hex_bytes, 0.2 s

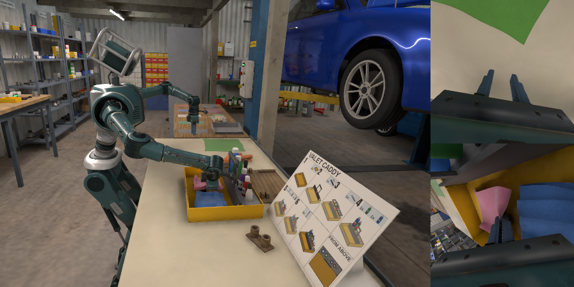R -8 551 1060, -11 76 64, 13 65 -75, 3. L -124 473 1646, 0 100 -1, 26 -1 -96, 36. Base. Camera 588, 1 31 95, 100 -4 0

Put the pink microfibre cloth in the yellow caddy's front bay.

800800800800800800C75800800800800800800AC3800800800
